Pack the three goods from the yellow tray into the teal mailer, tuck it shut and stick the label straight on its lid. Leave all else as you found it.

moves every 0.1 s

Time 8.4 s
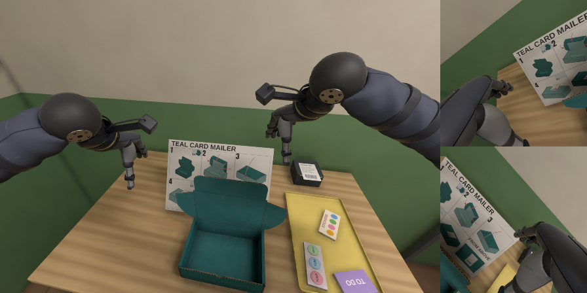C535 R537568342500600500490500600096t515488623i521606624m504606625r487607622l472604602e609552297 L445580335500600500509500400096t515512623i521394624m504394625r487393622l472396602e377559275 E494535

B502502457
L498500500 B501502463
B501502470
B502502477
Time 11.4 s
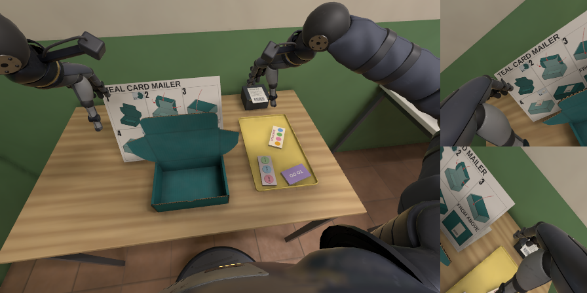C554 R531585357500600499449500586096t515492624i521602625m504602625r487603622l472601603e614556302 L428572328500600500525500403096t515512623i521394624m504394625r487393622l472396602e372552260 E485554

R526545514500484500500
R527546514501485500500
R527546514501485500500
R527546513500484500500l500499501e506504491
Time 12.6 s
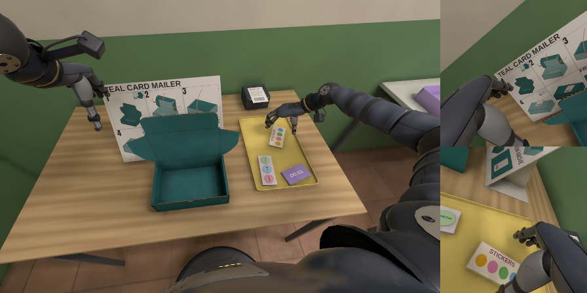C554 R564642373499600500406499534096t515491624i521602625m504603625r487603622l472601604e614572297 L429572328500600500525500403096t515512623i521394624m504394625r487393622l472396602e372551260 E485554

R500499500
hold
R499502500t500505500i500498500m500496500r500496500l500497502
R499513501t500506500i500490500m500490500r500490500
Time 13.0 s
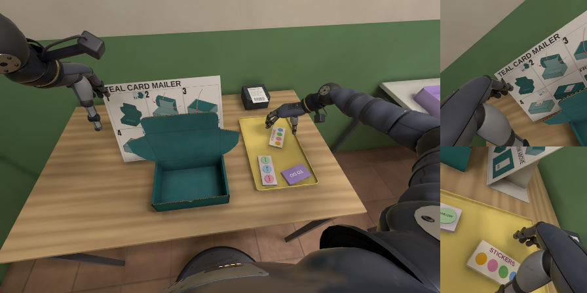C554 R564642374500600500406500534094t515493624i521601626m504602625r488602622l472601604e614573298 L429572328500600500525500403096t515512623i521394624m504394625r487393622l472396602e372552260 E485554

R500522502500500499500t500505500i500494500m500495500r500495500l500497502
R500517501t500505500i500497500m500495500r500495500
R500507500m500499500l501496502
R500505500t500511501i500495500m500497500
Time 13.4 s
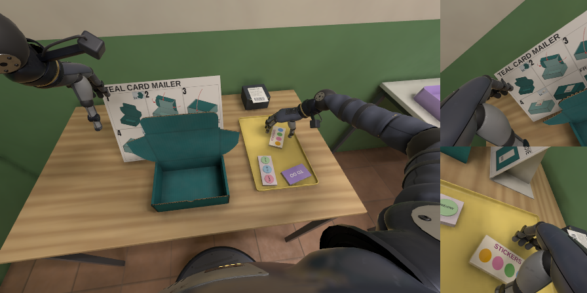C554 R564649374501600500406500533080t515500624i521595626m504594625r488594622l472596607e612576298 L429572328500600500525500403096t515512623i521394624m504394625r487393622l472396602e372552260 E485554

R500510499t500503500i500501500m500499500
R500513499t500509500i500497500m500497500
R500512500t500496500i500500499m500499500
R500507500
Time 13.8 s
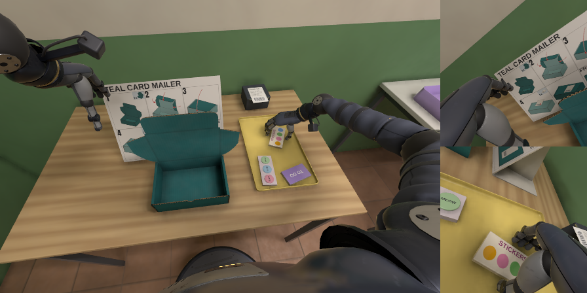C554 R564654374500600500406500534070t515507625i521592626m504592625r488593622l473594607e611578299 L429572328500600500525500403096t515512623i521394624m504394625r487393622l472396602e372552260 E485554

Ri500501500
Rt500498499m500501500
hold
R500501500t500501500i500496500m500496500r500496500l500496501
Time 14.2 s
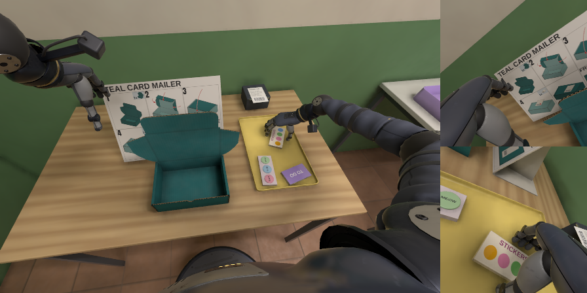C554 R564654374500600500406500534076t515502624i521593626m504592625r488593622l473594607e611578299 L429572328500600500525500403096t515512623i521394624m504394625r487393622l472396602e372552260 E485554

R500500500t500510500i500489500m500488500r500488500l500489502
R500499500t500513500i500489500r500488500l500489501
Ri500489500m500488500r500488500l500488500
R500497500t500510500i500495500m500495500r500495500l500495500
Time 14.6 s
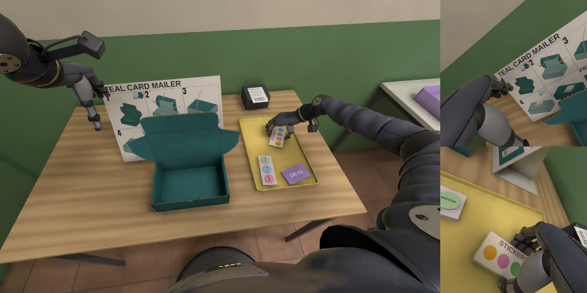C554 R564654374500600500406500534055t515511624i521581626m504581625r488581622l473581609e611578299 L429572328500600500525500403096t515512623i521394624m504394625r487393622l472396602e372552260 E485554

R500488500t500501500i500500499m500501500r500500499l500498500
R500477501t500508500i500499500m500501500r500499500e505487500
R499466500t500513499i500495500m500498500r500499500e508482499
R499462499t500514498i500493499m500496499
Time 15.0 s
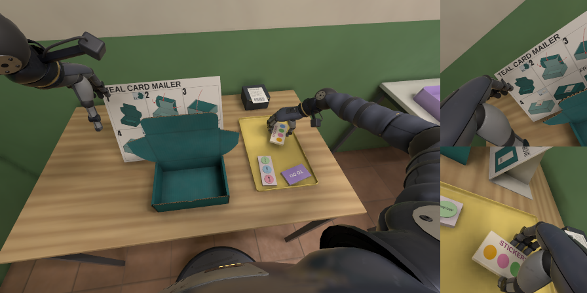C554 R564645374501600500406500534054t516512625i521582626m504582625r487581622l473579609e613574298 L429573328500600500525500403096t515512623i521394624m504394625r487393622l472396602e372552260 E485554

R500475499t500515498i500491499m500494499l500499500
Ri500491499m500493499l500498500
R500500501
Rt499514498m500494499r500498500
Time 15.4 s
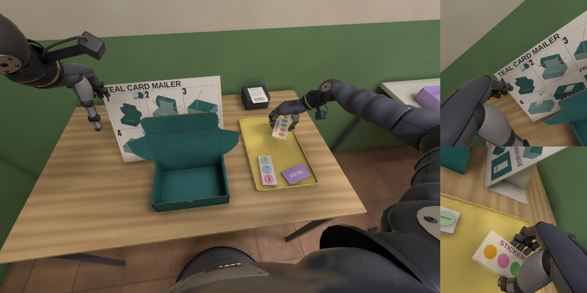C554 R564639374501600500406501534053t516513624i521581625m504580625r487580622l473577609e615571298 L429572328500600500525500403096t515512623i521394624m504394625r487393622l472396602e372552260 E485554

hold
hold
R489495478500497500500
R478491457500493500500
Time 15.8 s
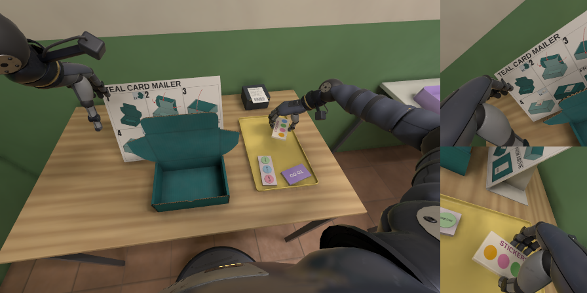C554 R562638370501600500405500532053t515512624i521580625m504580625r487580622l473577609e616570296 L429573328500600500525500403096t515512623i521394624m504394625r487393622l472396602e372552260 E485554

R475490449500491500500
R475490448499492500500
R474491449499492500500
R474491450499491500500
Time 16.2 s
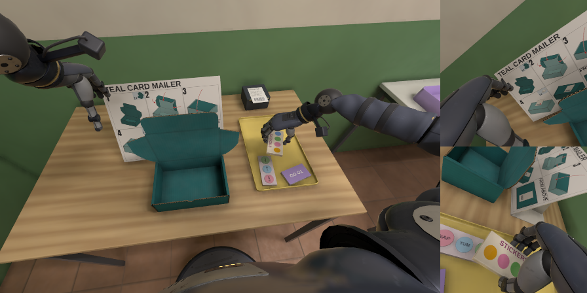C554 R551634348501600500402501520053t515512624i521580625m504580625r487580622l473577609e623565288 L429572328500600500525500403096t515512623i521394624m504394625r487393622l472396602e372552260 E485554

R474491450499491501500
R474490450500492501500
R474490450500492500500
R472491452499492500500
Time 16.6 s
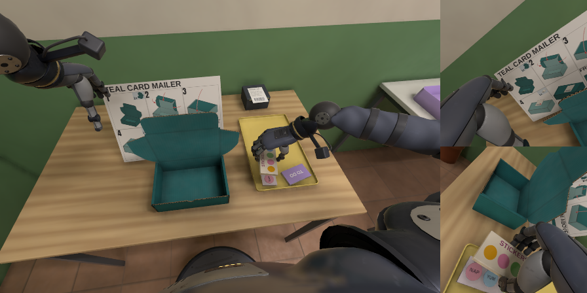C554 R539630326501600501400501507053t515512624i521580625m504580625r487580622l473577609e626562283 L429572328500600500525500403096t515512623i521394624m504394625r487393622l472396602e372552260 E485554

R464492459499492500500e493504512
R456494468499492500500e484515524
R449496482499493501500e473523535
R444499493499495501500
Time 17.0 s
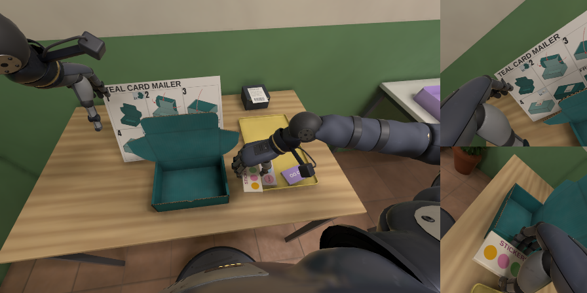C554 R521627312501600500400501495053t515512624i521580625m504580625r487580622l473577609e619568293 L429572328500600500525500403096t515512623i521394624m504394625r487393622l472396602e372552260 E485554

R443500501500496500500
R443501503500496500500
R443500504500496500500
R443501504501495501500
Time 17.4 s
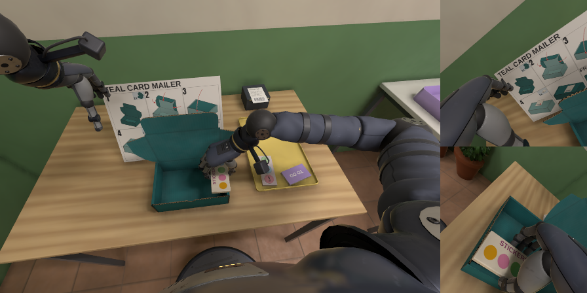C554 R496627313501600499401501489053t515512624i521580625m504580625r487580622l473577609e598579310 L429573328500600500525500403096t515512623i521394624m504394625r487393622l472396602e372552260 E485554

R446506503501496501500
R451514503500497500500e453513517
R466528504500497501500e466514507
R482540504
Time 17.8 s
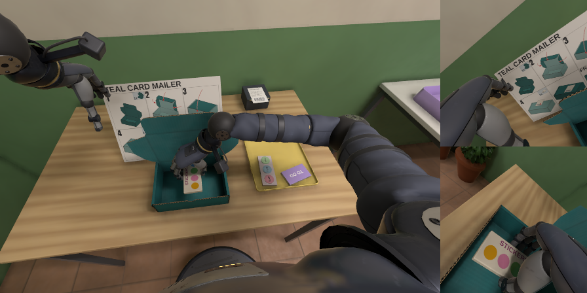C554 R475634315501600499401501483053t515512624i521580625m504580625r487580622l473577609e577586318 L429573328500600500525500403096t515512623i521394624m504394625r487393622l472396602e372552260 E485554

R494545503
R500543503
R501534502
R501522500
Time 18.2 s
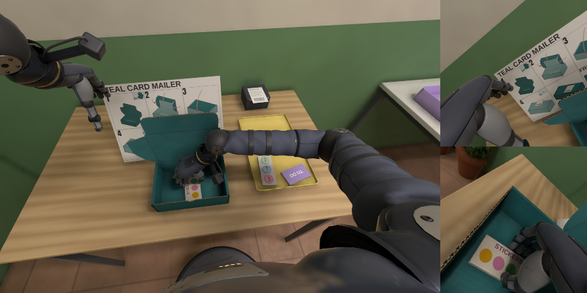C554 R473652316500600499401500483037t515523623i521574625m504576624r487579622l473577609e574594314 L429573328500600500525500403096t515512623i521394624m504394625r487393622l472396602e372552260 E485554

R501511499t501509499i500493500m500495500r500498500
R503510499500500499500t501502501i500495500
Rt500497502i500498500l500493500
Rt500493502i500500501r500499500
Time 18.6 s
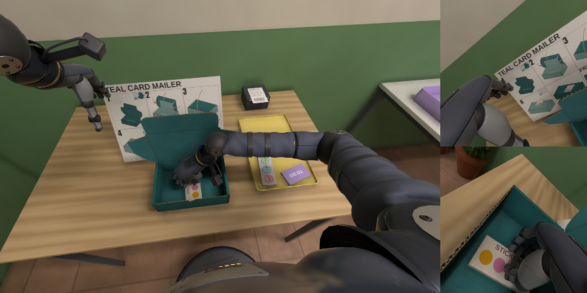C554 R472652316499600500401499483022t516533621i521569624m504572624r487577622l473575609e574595315 L429573328500600500525500403096t515512623i521394624m504394625r487393622l472396602e372552260 E485554

R504508501t499491502i500501500m500500501l500495500
R504502501t499487503i500505501m500503501r500502500l500503501
R504494501t499479503i500513501m500511501r500508500l500512501
R503488501t499477502i500517500m500514500r500511500l500518500
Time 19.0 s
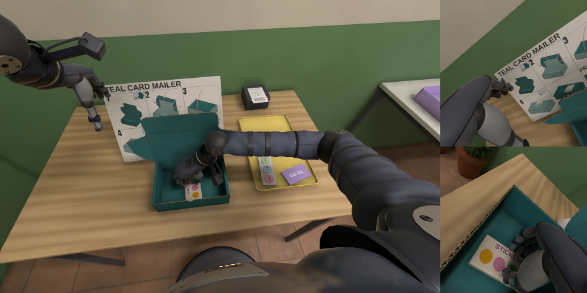C554 R473651316500600500401500483039t515522624i521575625m504576625r487580622l472576610e574594314 L429573328500600500525500403096t515512623i521394624m504394625r487393622l472396602e372552260 E485554

R501481500t500484501i500513500m500512500
R501470498500501500500t500492500
R503460497500502500500i500502500l500502499
R513457497500505500500e515479506
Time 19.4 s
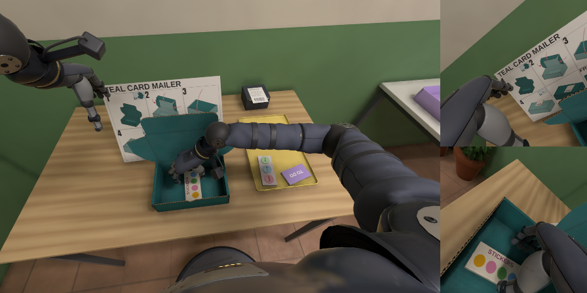C554 R474639315500600500401500484066t515506624i521588625m504588625r487588622l472589609e576589317 L429573328500600500525500403096t515512623i521394624m504394625r487393622l472396602e372552260 E485554

R525460497500508500500
R540475499500509499500
R552490502500509499500
R557498504500510500500
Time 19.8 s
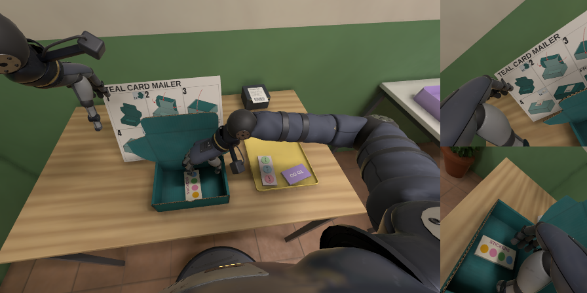C554 R490627315501600500400501497067t515506624i521588625m504588625r487588622l473587610e593581313 L429572328500600500525500403096t515512623i521394624m504394625r487393622l472396602e372552260 E485554

R557500504500512500500
R556503505499514500500
R555506506499517500500
R554509508500521499500
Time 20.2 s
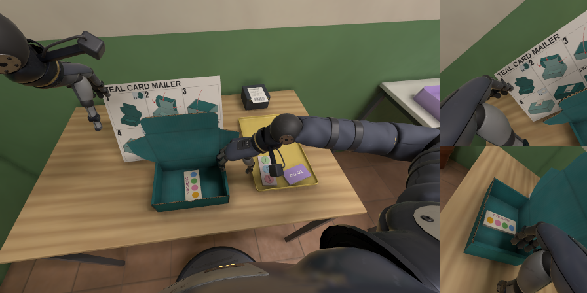C554 R515628317500600500402500519067t515506624i521588625m504588625r487588622l473587610e616573296 L429572328500600500525500403096t515512623i521394624m504394625r487393622l472396602e372552260 E485554

R553511509500523499500
R551512509500524500500
R550512509500525500500
R550512508500525499500
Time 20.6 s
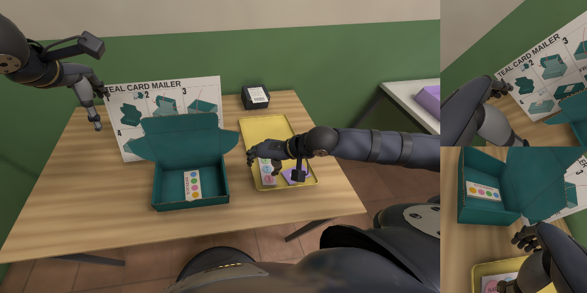C554 R538633321500600500416500554067t515506624i521588625m504588625r487588622l473587610e628561278 L429572328500600500525500403096t515512623i521394624m504394625r487393622l472396602e372552260 E485554

R550512508500525499500
R550512509500525500500
R550512509500525500500
R550513509500525499500
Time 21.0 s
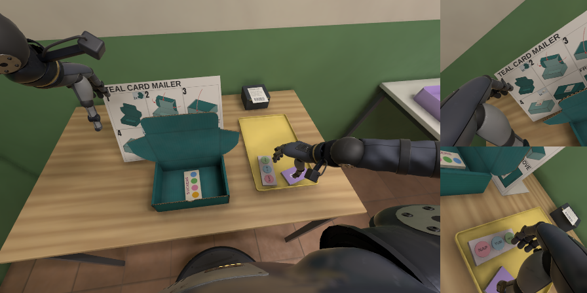C554 R560638325500600500442501581067t515506624i521588625m504588625r487588622l473587610e632550268 L429572328500600500525500403096t515512623i521394624m504394625r487393622l472396602e372552260 E485554

R546511509500523500500
R528507505500514500500
R509502501
R500500500
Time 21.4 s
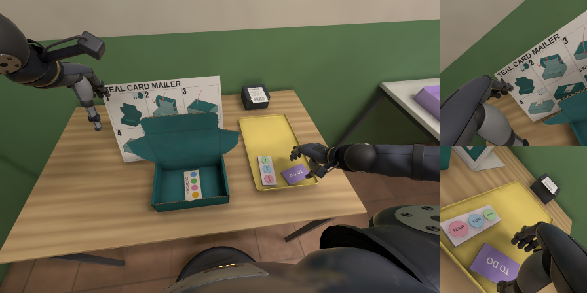C554 R573642327500600499461501592067t515506624i521588625m504588625r487588622l473587610e633546264 L429572328500600500525500403096t515512623i521394624m504394625r487393622l472396602e372552260 E485554

hold
hold
hold
R500512501501500500500
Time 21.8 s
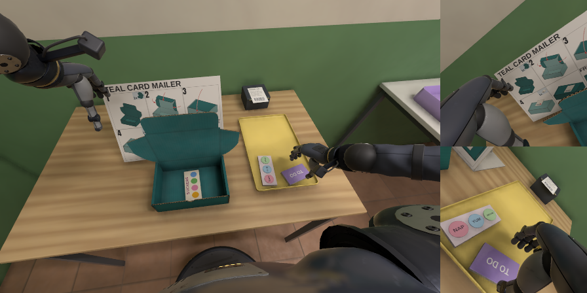C554 R573642328501600500460500592067t515506624i521588625m504588625r487588622l473587610e633546264 L429572328500600500525500403096t515512623i521394624m504394625r487393622l472396602e372552260 E485554

R500524501
R499523501
R499517500
R500512500
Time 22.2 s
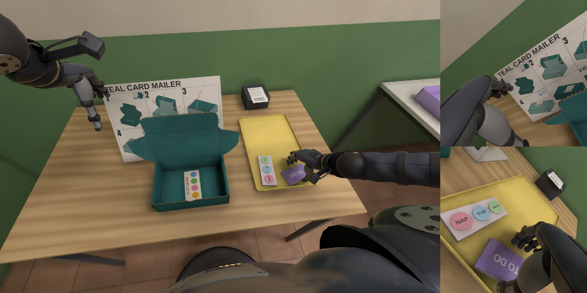C554 R572651328500600500460500592067t515506624i521588625m504588625r487588622l473587610e632552268 L429572328500600500525500403096t515512623i521394624m504394625r487393622l472396602e372552260 E485554

R500508500
hold
R500501500
R499500502
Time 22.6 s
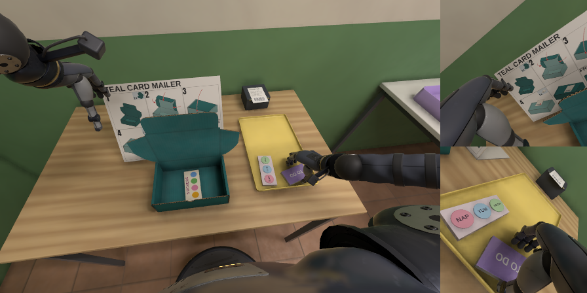C554 R573653328500600500461500592067t515506624i521588625m504588625r487588622l473587610e632553269 L429572328500600500525500403096t515512623i521394624m504394625r487393622l472396602e372552260 E485554

R498500503
R497500506
R497500507
R498500505
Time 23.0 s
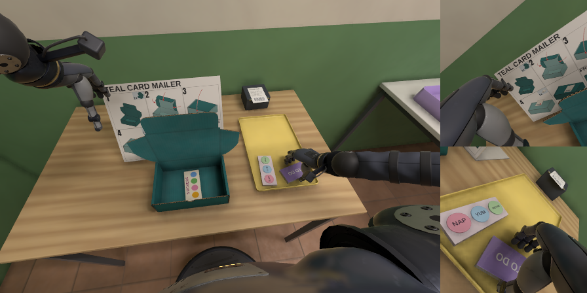C554 R571653330500600500460500592067t515506624i521588625m504588625r487588622l473587610e632554270 L429572328500600500525500403096t515512623i521394624m504394625r487393622l472396602e372552260 E485554

hold
hold
hold
R501502499t500509500i500491500m500492500r500492500l500496499
R501503499500501500500t500513500i500488500m500488500r500488500l500492499
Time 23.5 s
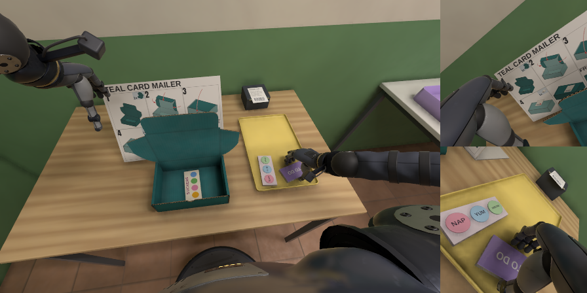C554 R572654330500600500461500592058t515510624i521583625m504584626r487583622l473584610e632555271 L429572328500600500525500403096t515512623i521394624m504394625r487393622l472396602e372552260 E485554

R500503500i500489500m500488500r500489500
Rt500504500i500499500m500501500r500499500l499498500
Rt501511499i500499500m500502499r500499499
R500501499t501517498i500496499m500501499l500501500
Rt501515498m500498499
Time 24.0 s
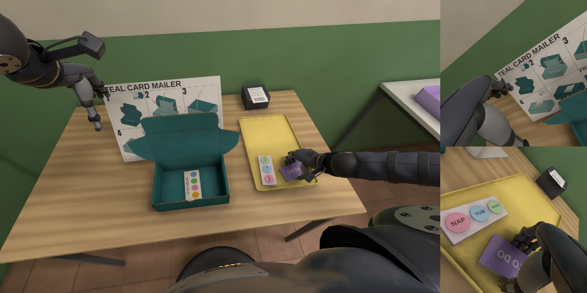C554 R572654330501600500461500592054t515513624i521581625m504582625r487581622l472580610e632555271 L429572328500600500525500403096t515512623i521394624m504394625r487393622l472396602e372552260 E485554

R500499500t500515498i500491499m501494499r501498500l500498500
R500489500
R500478500
R500467500r500498500
